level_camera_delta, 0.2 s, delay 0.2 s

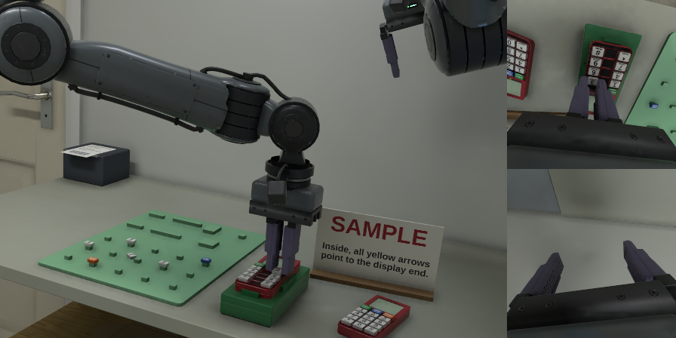R 308 43 1063, 39 91 15, -90 34 28, 94. L 68 341 820, 0 100 0, -91 0 41, 14. Base. Camera 406, 2 24 97, 100 -8 0

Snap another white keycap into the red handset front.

R500500500 L501510500500500500494 B500500500
